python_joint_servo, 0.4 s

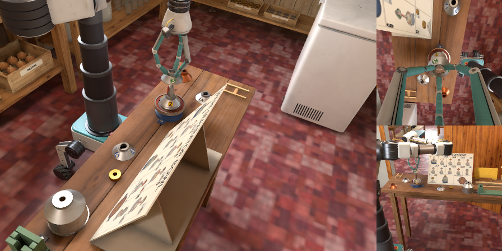R joints 75 57 -77 129 84 -96 -82, 462 -211 178, 0 0 -100, -89 46 0, 28, tips 0 -20 199, 17 10 199, -18 10 199. Torso joints 466. Base. Camera 751 -942 715, -20 69 -70, 92 38 11
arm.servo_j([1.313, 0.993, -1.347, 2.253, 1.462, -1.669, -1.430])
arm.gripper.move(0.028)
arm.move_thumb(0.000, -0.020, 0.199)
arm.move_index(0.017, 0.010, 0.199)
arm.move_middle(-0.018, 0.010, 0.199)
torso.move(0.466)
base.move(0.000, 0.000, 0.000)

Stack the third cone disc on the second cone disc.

arm.servo_j([1.272, 0.996, -1.408, 2.237, 1.386, -1.604, -1.426])
arm.gripper.move(0.013)
arm.move_thumb(0.000, -0.011, 0.197)
arm.move_index(0.004, 0.005, 0.195)
arm.move_middle(-0.005, 0.001, 0.194)
